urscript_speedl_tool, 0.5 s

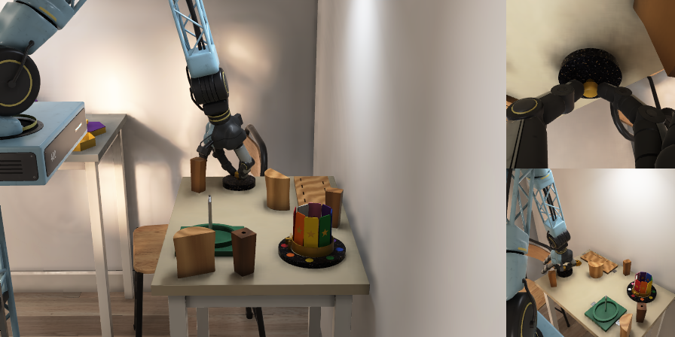R -49 617 1688, 22 93 29, -73 -4 68, 16, tips 0 -21 175, 30 115 165, 0 18 177, -30 112 167. Camera 1462, 0 34 94, 100 1 0

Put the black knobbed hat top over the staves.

speedl(in_tool([-0.012, -0.002, -0.058, 0.00, 0.00, 0.00]), a=5)
rq_move(255)
set_thumb([0.000, 0.004, -0.002])
set_index([0.000, -0.024, 0.014])
set_middle([0.000, -0.008, -0.003])
set_ring([0.000, -0.021, 0.012])
